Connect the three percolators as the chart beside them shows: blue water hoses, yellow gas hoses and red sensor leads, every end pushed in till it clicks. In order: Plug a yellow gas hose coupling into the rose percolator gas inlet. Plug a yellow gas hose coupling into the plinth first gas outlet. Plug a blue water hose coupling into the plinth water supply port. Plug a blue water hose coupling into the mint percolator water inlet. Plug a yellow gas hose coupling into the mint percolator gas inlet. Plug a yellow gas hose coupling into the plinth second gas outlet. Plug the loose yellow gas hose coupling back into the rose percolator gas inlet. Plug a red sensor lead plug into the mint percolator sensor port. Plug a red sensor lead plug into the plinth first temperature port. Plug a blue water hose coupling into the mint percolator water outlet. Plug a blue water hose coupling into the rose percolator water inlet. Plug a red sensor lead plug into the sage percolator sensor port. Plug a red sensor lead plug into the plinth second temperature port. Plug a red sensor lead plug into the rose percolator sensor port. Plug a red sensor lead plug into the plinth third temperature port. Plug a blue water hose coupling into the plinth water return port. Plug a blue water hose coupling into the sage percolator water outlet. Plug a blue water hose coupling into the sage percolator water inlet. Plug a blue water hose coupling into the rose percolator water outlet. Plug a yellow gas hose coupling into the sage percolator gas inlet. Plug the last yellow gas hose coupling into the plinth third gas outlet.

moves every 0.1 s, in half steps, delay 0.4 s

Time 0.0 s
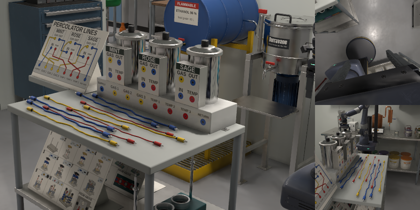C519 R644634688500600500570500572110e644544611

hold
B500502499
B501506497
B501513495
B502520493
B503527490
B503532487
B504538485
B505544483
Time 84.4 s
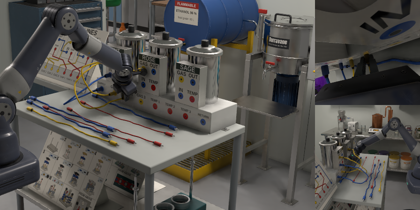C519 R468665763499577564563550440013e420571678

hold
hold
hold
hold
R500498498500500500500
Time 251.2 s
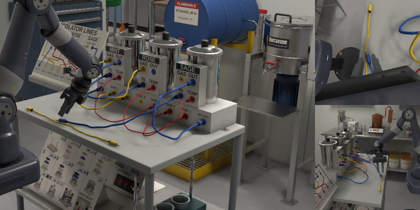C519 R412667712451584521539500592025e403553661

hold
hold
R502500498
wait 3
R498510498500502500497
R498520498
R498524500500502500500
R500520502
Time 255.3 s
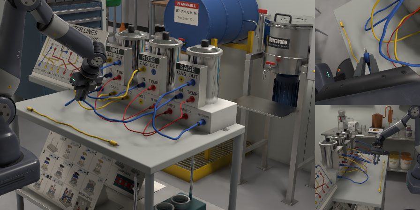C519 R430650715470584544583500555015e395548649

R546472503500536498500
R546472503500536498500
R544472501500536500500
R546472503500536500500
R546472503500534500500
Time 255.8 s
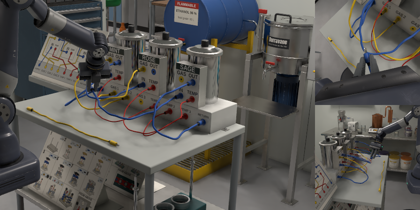C519 R442642716487585552597500524015e392546645

R546472503500536498500
R544474503500536498500
R546474503502536500500
R548480505502536500500
R548486505500536500500
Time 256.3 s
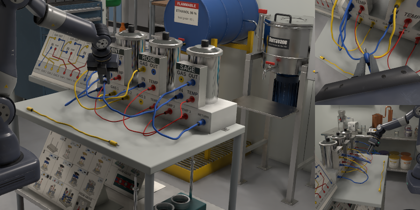C519 R455634717505585553600500490015e390546644

R551492507500536500500
R553494507500536498500
R551498511500536498500
R551498515500534500500
R549502521500528500500
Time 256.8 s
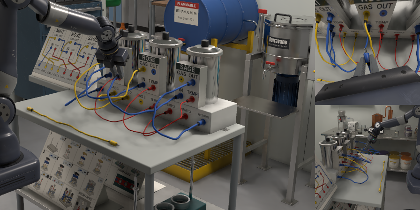C519 R468630719522585548590501457015e392547646

R546506527500520500500
R534506526500512500500
R521506517
R508502508
R502500502
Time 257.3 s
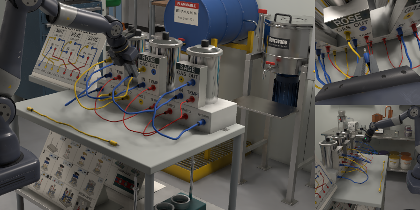C519 R482630724535585540575501434015e400550653

hold
hold
R508498508
R519498519
R528500526500502500500
R530500530
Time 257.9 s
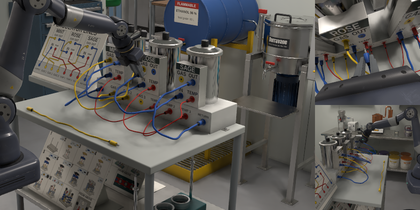C519 R485631727536585539573500432015e402551655

R528498526
R519498519
R515498513
R515496513
R519496515
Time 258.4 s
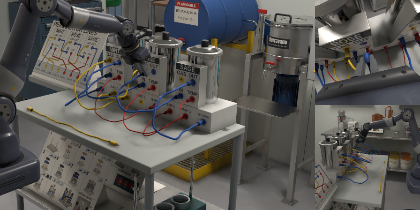C519 R491631734536585539573501431015e409556661

R519496515
R519496517
R519496517
R513496509
R508496506
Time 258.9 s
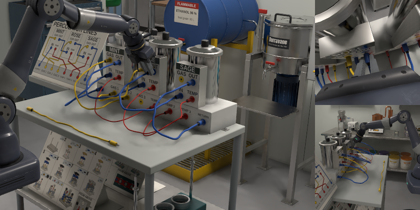C519 R494631737535586538573501432015e412558664

R506496502
R502496500
R502496498
hold
hold
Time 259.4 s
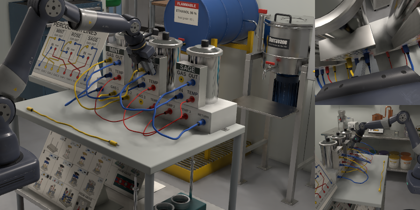C519 R495631738535586538573501432015e412558664

R502496500502500498510
hold
hold
hold
R498494494
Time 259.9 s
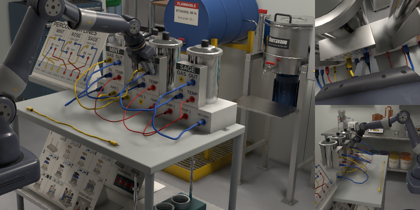C519 R495631738535585538573501432016e412558664

R491486489
R485476479500502500500
R478470467500506500500
R473474456500514500500
R473484446500522500500
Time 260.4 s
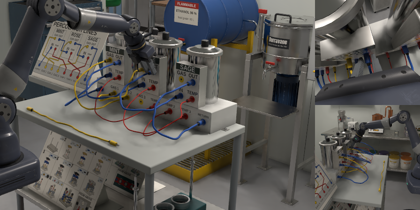C519 R494630737536585539573500432025e411557663

R474498437500530500500
R476510433500534500500
R476518433500536500500
R476522433500538500500
R476524433500538500500
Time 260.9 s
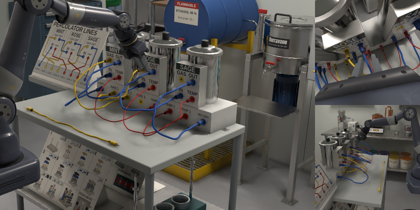C519 R488625725542585533561501421025e401551655

R476526433498538500500
R476526435498538502500
R476528435500538502500
R478528435500536500500
R478528437500536500500
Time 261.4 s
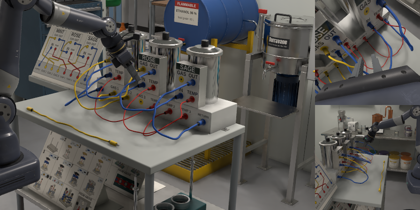C519 R482632706551585516530500404025e393547648

R478530437500538500500
R478530437500538500500
R478534437498538500500
R478538441498538500500
R481542447500536500500
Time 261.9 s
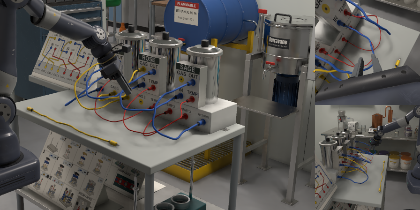C519 R475640689553585498495501400025e389546645

R481546447500538500500
R481548447500538500500
R481550447500538500500
R483548453500534500500
R486550459500530500500
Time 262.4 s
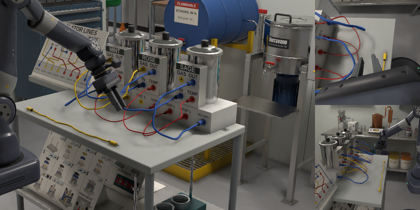C519 R470651674549585479460500408025e391546646

R490542469500522500500
R493534480500514502500
R495520490
hold
hold
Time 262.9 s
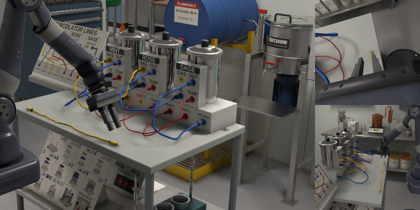C519 R466664662541585466435500424025e399549651

R500500500
hold
R500504500
R498510500500498500500
R498518502500496500500
R498526502500496500500
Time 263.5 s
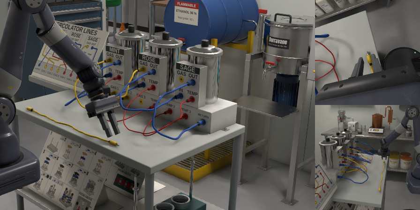C519 R465667661539585465433500426025e401550652

R498528500500496500500
R498520500
R500512500
R500508498
R500504498
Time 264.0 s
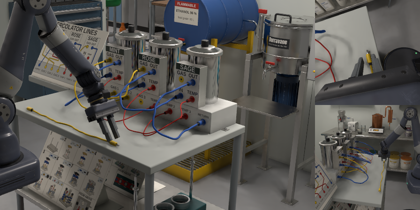C519 R465672661540585466435500424025e405552655

hold
hold
R500500500500500500475
hold
hold
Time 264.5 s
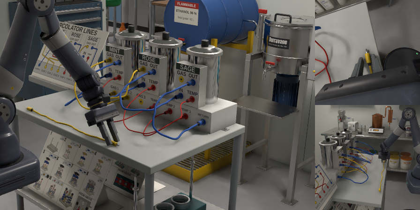C519 R465674661540585466435500424025e406553656

hold
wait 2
R500494498
R498486500
R502470506
R509450513
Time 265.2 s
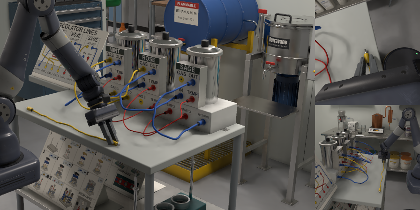C519 R465674661540585466435500424013e406553656

R521432523
R536422532
R546416537
R552412539
R552414539
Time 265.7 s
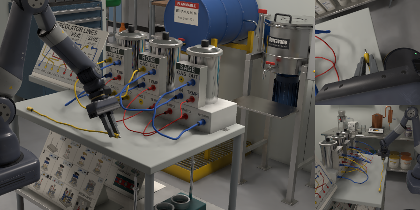C519 R467664664540585466435500424013e400550652

R553416541500498498500
R553424541500490498500
R551438541500482500500
R553450541500474500500
R548468539500468498500
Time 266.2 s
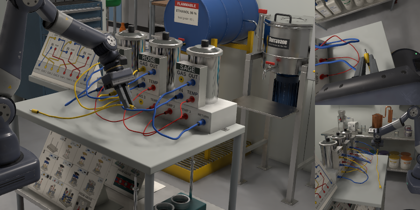C519 R481640676540585466436500423013e399549651

R546476539500462498500
R544478537502460500500
R538482532502462500500
R528490524500462500500
R519494517500462500500
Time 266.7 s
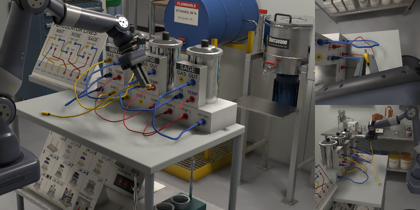C519 R495628687548585478458500409013e402551654

R513498511502462498500
R508502506502462498500
R506504506500462500500
R506502506500462500500
R506502504500462500500
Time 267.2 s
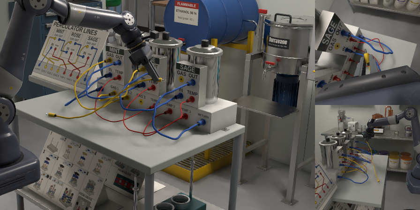C519 R502626694553585497493500400013e404551652

R506502504500460500500
R506504506500462500500
R506504504500462500500
R506504504500462500500
R506504506500460500500
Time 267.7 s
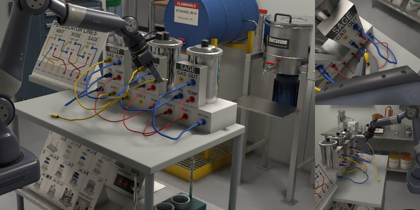C519 R504627696551585516530500405013e404550649

R506504506500462500500
R511506509500466500500
R519508517500472500500
R521512523500480500500
R519508521500490500500
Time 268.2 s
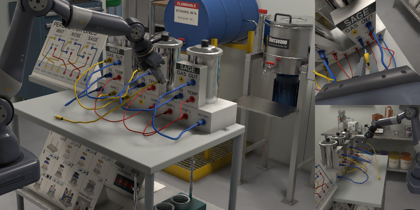C519 R506628697542585533562500421013e408552647

R511504513
R504502506
hold
hold
hold
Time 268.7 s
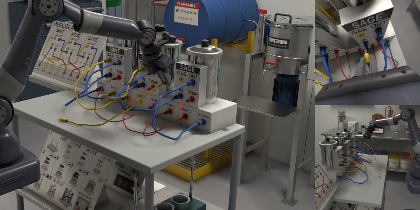C519 R511631702536585539573500432013e415555649

hold
R509498510
R519498521
R528498528
R530498532
R528498528
R521498521
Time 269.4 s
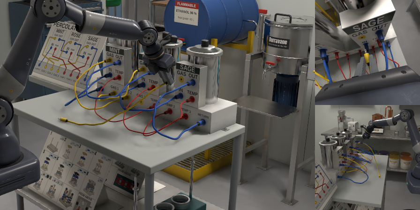C519 R513631705536585539573500432013e418557651

R515498515
R515496515
R519496517502500498500
R519496517
R521496519
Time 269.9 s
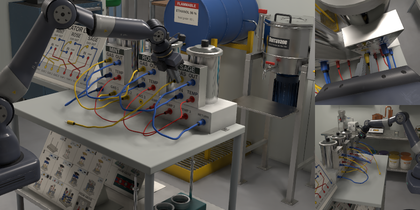C519 R520631712535585539573501432013e424562655

hold
R513496511
R510496507
R506496502
R502496500
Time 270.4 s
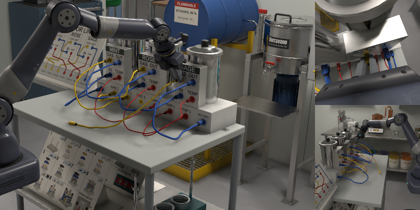C519 R521631714534586538574501432013e427565657

R502496500
hold
hold
R500498500500500500500
hold
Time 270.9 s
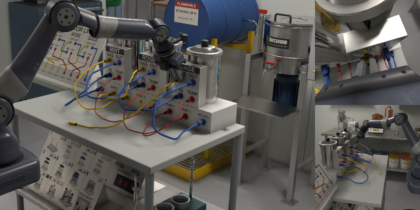C519 R521631714535585539573501432013e426564656

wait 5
R498498498
R498498498500500500510
hold
hold
hold
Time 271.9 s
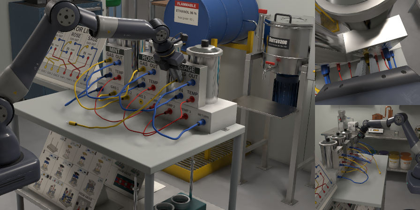C519 R521631714535585539573501432013e426564656

R498496498
R496488494
R489478487502500498500
R475472481502496498500
R461474478500490498500
R447484483500480500500
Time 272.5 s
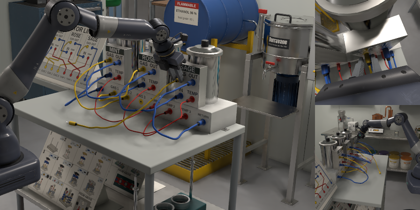C519 R521631714535585539574501432023e426564656

R435496488500472500500
R432506494500466500500
R428512496500464500500
R428514496500464502500
R426514496500462502500
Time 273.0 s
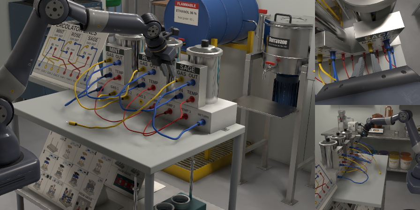C519 R509626709530585544582500443023e416556651

R428514496500462500500
R428514496500462500500
R428514498500462500500
R428514498500462502500
R428514496500464502500
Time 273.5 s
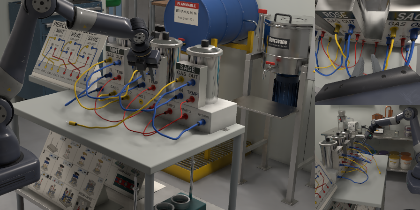C519 R490629708514584552597500475023e409552647

R426514496500462500500
R426516496498462500500
R432516498498464500500
R434524498500464500500
R436532498500462502500
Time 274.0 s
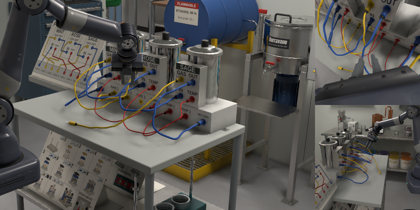C519 R470634708495584554599500511023e403549645

R440536498500462502500
R440542498500462500500
R442542495500464500500
R442544495500464500500
R442544497500464500500
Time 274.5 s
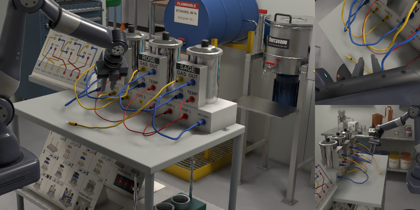C519 R452641707476584548589500545023e401549646

R440542498500462500500
R440544498500462500500
R444544497500464500500
R450544497498468500500
R460542498498474500500
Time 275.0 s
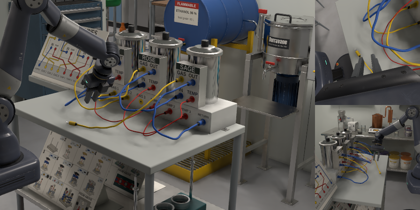C519 R436653707462585537569499573023e403550651

R474534500500484500500
R486524497500492502500
R494512496
hold
hold
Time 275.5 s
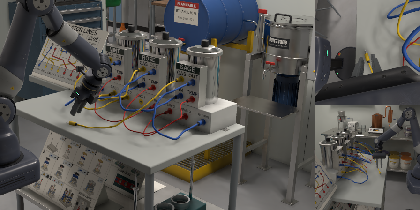C519 R423665706453585525547500588023e406553657

hold
R502506500
R500514498
R500522498
R500526498
R500522498502502498500
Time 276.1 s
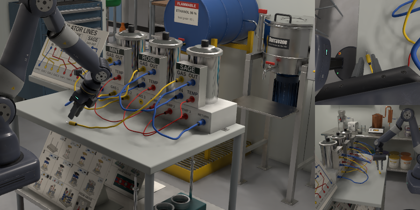C519 R423667706452585524546500589023e407554658

R500516498
R500510498500500500500
R500506498
hold
R498500498
